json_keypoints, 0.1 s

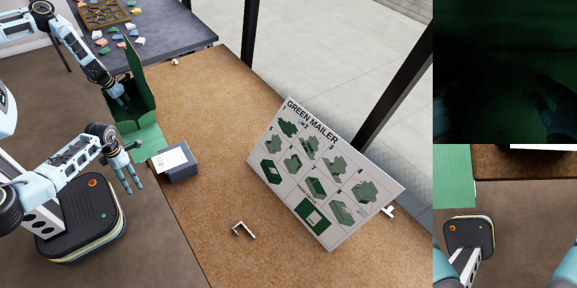R 370 -341 830, 8 0 -100, -2 -100 0, 112, tips 19 -95 113, 19 94 113, -19 95 113, -19 -94 113. L 497 41 804, 35 -1 -94, -2 -100 0, 83, tips 19 50 131, 19 -50 131, -19 -51 131, -19 49 131. Base. Camera 398 -933 1629, 31 53 -79, 86 -51 -1
{"right": {"points": [359.4, -340.5, 949.3, 371.2, -275.0, 829.7, 368.1, -406.7, 829.8], "thumb": [18.6, -94.7, 112.6], "index": [18.6, 94.5, 112.7], "middle": [-18.6, 94.8, 112.7], "ring": [-18.6, -94.5, 113.0]}, "left": {"points": [454.4, 42.1, 916.0, 495.8, -10.5, 803.8, 497.9, 92.7, 803.7], "thumb": [18.7, 49.7, 131.3], "index": [18.6, -49.8, 131.1], "middle": [-18.6, -50.7, 131.3], "ring": [-18.6, 49.2, 131.3]}, "base": [0.0, 0.0, 0.000]}

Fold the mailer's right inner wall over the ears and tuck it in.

{"right": {"points": [359.9, -342.3, 946.6, 371.1, -275.2, 827.8, 368.1, -406.9, 826.2], "index": [18.6, 94.6, 112.5], "middle": [-18.6, 94.8, 112.8], "ring": [-18.6, -94.2, 112.7]}, "left": {"points": [453.2, 42.7, 905.5, 494.9, -9.8, 793.2, 497.0, 93.9, 793.4], "thumb": [18.7, 49.9, 131.2], "index": [18.6, -50.2, 131.1], "middle": [-18.6, -47.9, 132.2], "ring": [-18.6, 52.2, 131.3]}, "base": [0.0, -0.1, 0.000]}
